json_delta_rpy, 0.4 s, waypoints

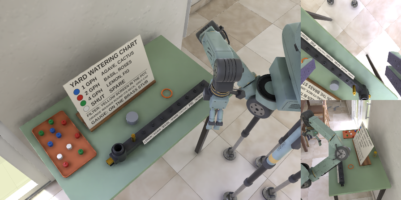R 479 135 295, 0 0 -100, 0 100 0, 120. Base. Camera 671 637 1160, 3 -53 -85, -100 -6 0

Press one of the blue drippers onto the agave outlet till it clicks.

{"arm": {"position": {"x": -0.5, "y": -0.4, "z": 0.2}}, "base": {"forward": 57.1, "left": 79.6, "turn_left": -3.9}}
